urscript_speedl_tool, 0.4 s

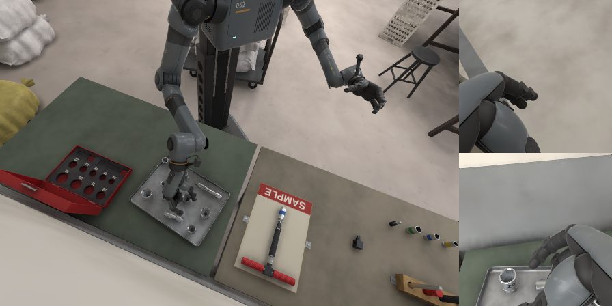R -71 747 193, 46 80 -39, -72 9 -68, 29, tips 17 15 124, 26 77 125, 6 44 75, -13 40 67. L 551 512 547, -69 -17 -70, -72 20 66, 96, tips 17 13 122, 29 -106 124, 6 -107 125, -18 -107 121. Base. Camera 854, 10 87 48, 99 -11 0

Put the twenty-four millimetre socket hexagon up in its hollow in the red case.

speedl(in_tool([0.058, 0.077, 0.139, 0.00, 0.00, 0.00]), a=5) # right
rq_move(178) # right
set_thumb([0.000, 0.000, 0.000]) # right
set_index([0.000, 0.000, 0.000]) # right
set_middle([0.000, 0.000, 0.000]) # right
set_ring([0.000, 0.000, 0.000]) # right
speedl(in_tool([0.000, 0.000, 0.000, 0.00, 0.00, 0.00]), a=5) # left
rq_move(0) # left
set_thumb([0.000, 0.000, 0.000]) # left
set_index([0.000, 0.000, 0.000]) # left
set_middle([0.000, 0.000, 0.000]) # left
set_ring([0.000, 0.000, 0.000]) # left
set_base([0.000, 0.000, 0.000])
